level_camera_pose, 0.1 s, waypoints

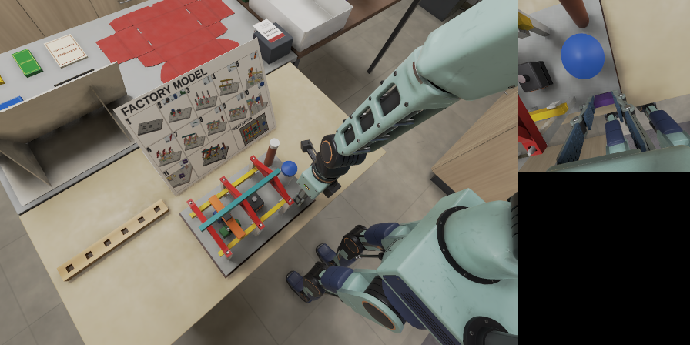R 207 680 221, 1 100 -2, 77 0 64, 38. Base. Camera 741, 10 92 39, 99 -10 0
R552670305501600498577500564038 B500500500

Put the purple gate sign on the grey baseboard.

R552674305501600498577501564029
